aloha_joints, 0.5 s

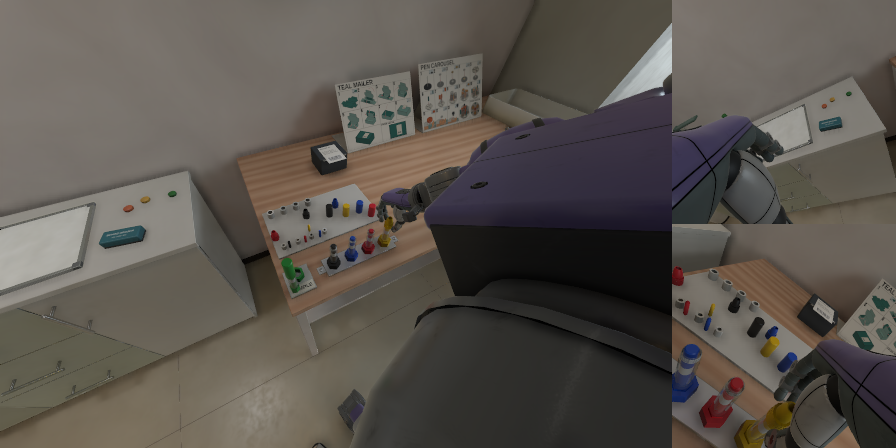R joints 69 107 -98 126 15 -30 85, 286 -448 98, -1 0 -100, 96 -27 -1, 30, tips 15 24 124, 23 70 126, 6 69 125, -10 40 66. L joints 96 60 -38 117 74 -106 44, 446 265 445, 0 0 -100, -100 0 0, 96, tips 15 12 123, 21 -106 124, 4 -106 125, -13 -107 122. Torso joints 496. Base. Head -45 50. Camera 103 -54 577, 45 -45 -77, -71 -71 0
[1.677, 1.051, -0.672, 2.043, 1.284, -1.851, 0.773, 1.00, 0.015, 0.012, 0.123, 0.021, -0.106, 0.124, 0.004, -0.106, 0.125, -0.013, -0.107, 0.122, 1.198, 1.865, -1.716, 2.196, 0.270, -0.526, 1.489, 0.31, 0.015, 0.024, 0.124, 0.023, 0.070, 0.126, 0.006, 0.069, 0.125, -0.010, 0.040, 0.066, 0.496, 0.000, 0.000, 0.000, -0.785, 0.873]

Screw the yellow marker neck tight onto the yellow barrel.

[1.677, 1.051, -0.672, 2.042, 1.283, -1.851, 0.773, 1.00, 0.015, 0.012, 0.123, 0.021, -0.106, 0.124, 0.004, -0.106, 0.125, -0.013, -0.107, 0.122, 0.727, 1.885, -1.345, 2.021, 0.418, -0.012, 1.040, 0.32, 0.015, 0.024, 0.124, 0.023, 0.070, 0.126, 0.006, 0.069, 0.125, -0.010, 0.040, 0.066, 0.496, 0.000, 0.000, 0.000, -0.785, 0.873]
